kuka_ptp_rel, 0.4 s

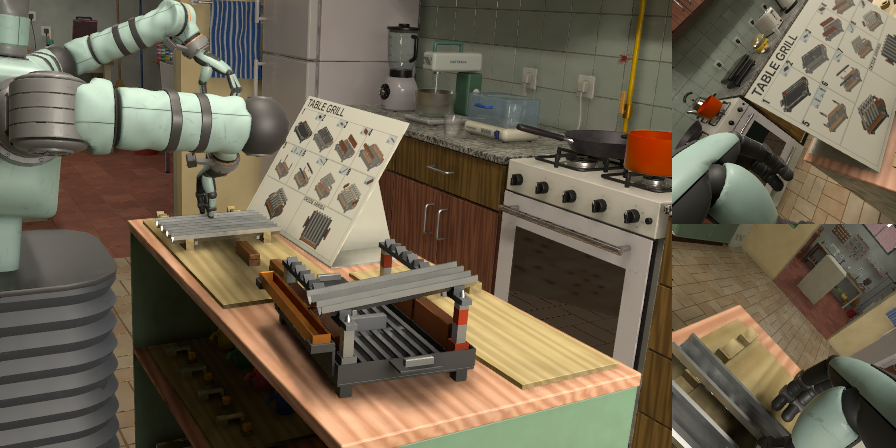R joints 92 22 -83 89 -102 50 160, 412 147 926, -1 -1 -100, 0 100 -1, 24, tips 12 21 104, 18 58 105, 3 58 105. L joints 50 85 -18 99 120 -90 28, 509 371 1117, 0 -1 -100, -90 44 0, 40, tips 13 -13 104, 18 -65 105, 3 -66 105. Torso joints 250. Base. Camera -73 -1350 1340, 44 86 -27, 89 -45 4

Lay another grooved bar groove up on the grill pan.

R: PTP_REL {A1 -0.66, A2 -0.20, A3 -0.35, A4 -0.28, A5 -0.34, A6 -0.50, A7 -0.10}
R: GRIP(22.2)
R: SET_thumb({thumb_x 0.8, thumb_y 1.9, thumb_z -0.1})
R: SET_index({index_x 0.0, index_y -2.1, index_z 0.0})
R: SET_middle({middle_x 0.0, middle_y -1.7, middle_z 0.1})
L: GRIP(39.9)
